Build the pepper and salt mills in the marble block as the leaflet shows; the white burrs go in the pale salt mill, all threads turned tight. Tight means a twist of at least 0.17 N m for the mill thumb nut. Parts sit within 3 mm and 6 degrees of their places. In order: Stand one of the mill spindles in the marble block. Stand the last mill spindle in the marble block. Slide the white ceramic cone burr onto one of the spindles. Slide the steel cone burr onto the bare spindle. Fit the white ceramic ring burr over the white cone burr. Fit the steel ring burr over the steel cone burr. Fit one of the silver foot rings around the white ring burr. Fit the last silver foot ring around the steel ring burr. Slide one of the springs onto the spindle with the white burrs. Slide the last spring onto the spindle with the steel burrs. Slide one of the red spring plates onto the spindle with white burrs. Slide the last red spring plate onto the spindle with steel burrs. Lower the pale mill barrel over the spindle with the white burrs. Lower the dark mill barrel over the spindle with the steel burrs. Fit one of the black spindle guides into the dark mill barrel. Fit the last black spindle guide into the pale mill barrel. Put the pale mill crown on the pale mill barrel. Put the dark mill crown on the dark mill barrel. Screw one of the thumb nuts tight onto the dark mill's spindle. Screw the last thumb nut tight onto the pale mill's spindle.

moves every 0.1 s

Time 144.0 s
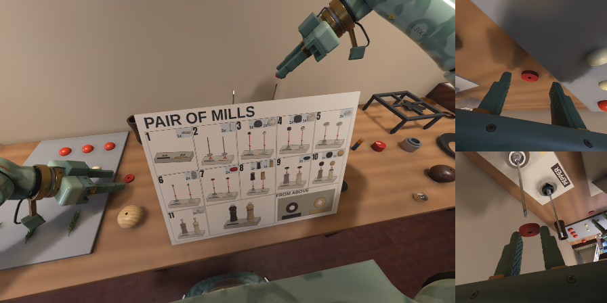C551 R532553359441580511482500402025e608534301 L420603305537580548421500561054e362543219 E491551

R497509502
hold
hold
hold
hold
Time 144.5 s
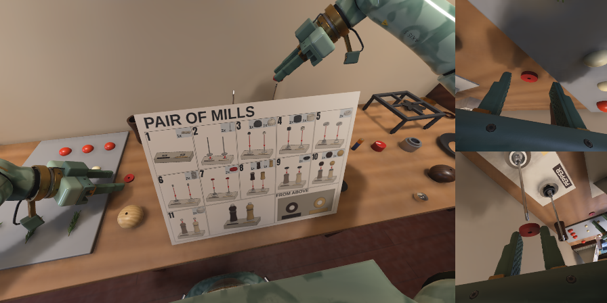C551 R532555360440580511482500402025e607536301 L419603305537580548421500561054e362543219 E491551

R500505500
R500510501
R500510500
R501507500
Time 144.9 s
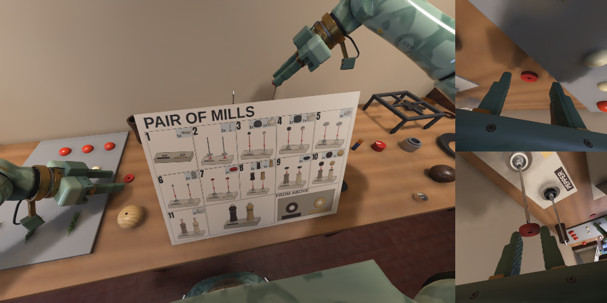C551 R532558360440580511482500402025e607537301 L419603305537580548421500561054e362543218 E491551

R501504499
R500501499
hold
hold
R500505500 L503502503500500500489
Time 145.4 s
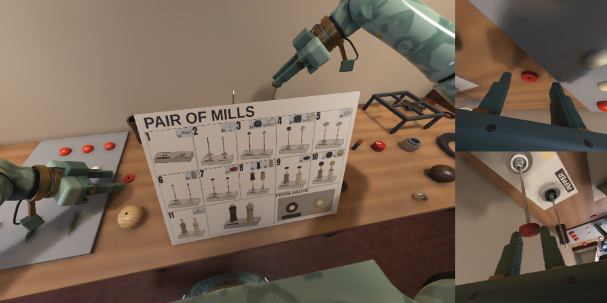C551 R532559360440580511482500402025e608538301 L419603305537580548421500561054e362543219 E491551

R500512500 L506504506
R500524500 L509507510
R501534500 L511509512
R501542500 L510508511
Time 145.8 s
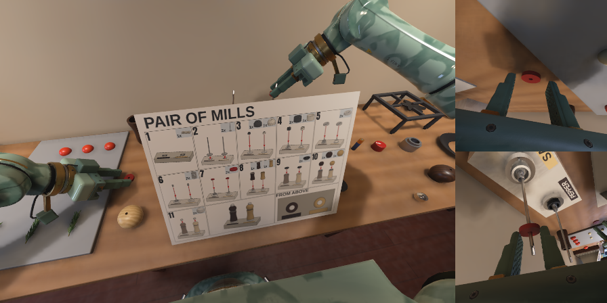C551 R532569360440580511482500402025e609543300 L423606309537580548421500561043e363544225 E491551

R500545500 L507506507
R500541500 L503503503
R500534499 L500500501500500500460
R500523499e501506498 L500499500500500500460
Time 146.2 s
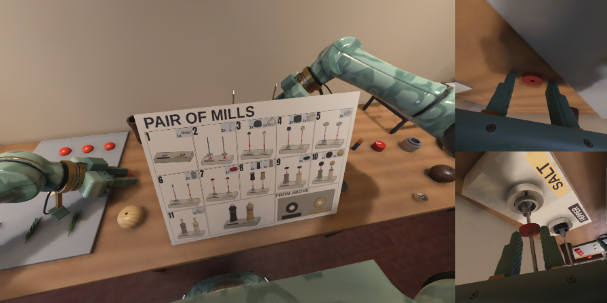C551 R532587360440580511482500402025e609551298 L425608311537580548421500561042e363545229 E491551

R500514500 L500500499500500500460
R501506500 L500500499
hold
hold
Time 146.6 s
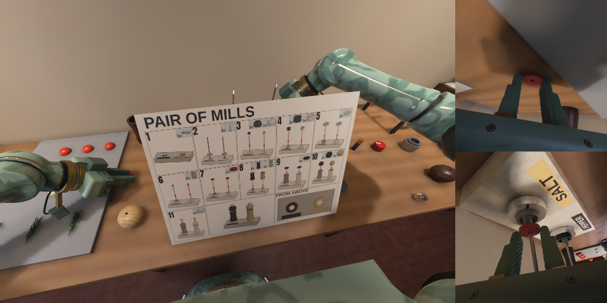C551 R532591360440579511482500402025e610552298 L425608311537580548421500561025e363545229 E491551

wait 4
L499500500
hold
hold
hold
R500500500500500499519
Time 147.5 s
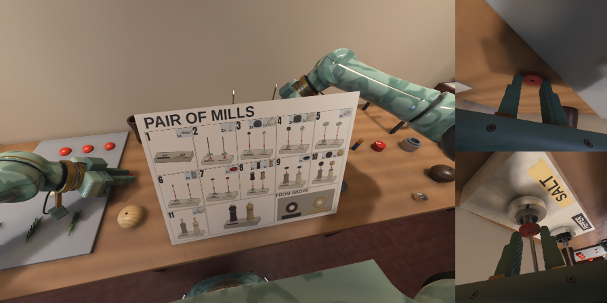C551 R532591360440580511482500402025e610552298 L424608311537580548421500561025e363545228 E491551

hold
hold
hold
R503498499 L500497500
R508496498 L500491500
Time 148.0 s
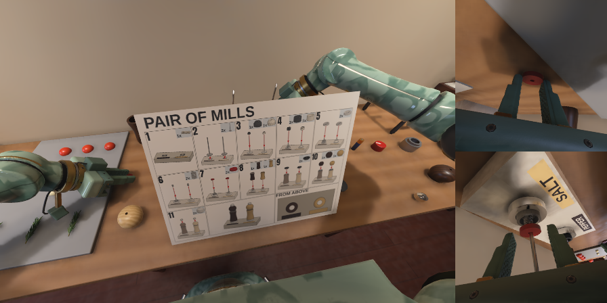C551 R532591360441580511482500402044e610551298 L424608311537580548421500561025e363545228 E491551

R515493497 L501483500
R520491496 L502476500
R524492495500502501537 L506474502500502500500
R525496496500505500500 L512476507500504500500
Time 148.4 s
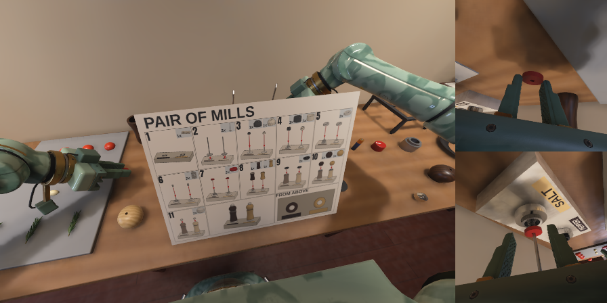C551 R539588359441580511482500402044e615550293 L425600311537580548421500561025e363543228 E491551

R530501497500508500500 L519475512500506500500e503492521
R539504498500512500500 L526470516500508500500
R547505497500515500500 L532466518500509500500
R551506496500517500500 L534464518500510500500
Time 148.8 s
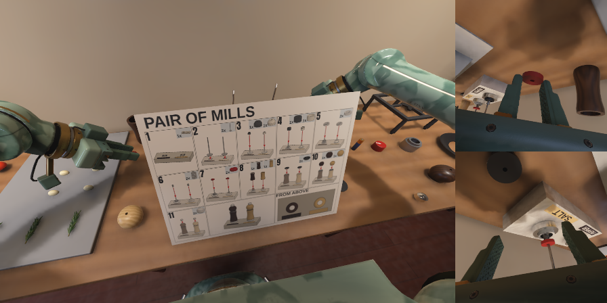C551 R557589358444580522464501407081e624548283 L436586318542580543429500570025e366539240 E491551

R552506497500517501500 L534464519500511500500
R552505498500517501500 L535466519500511500500
R553506498500518500500 L536467520501511500500
R553506498499518500500 L537468520501511500500e524481536
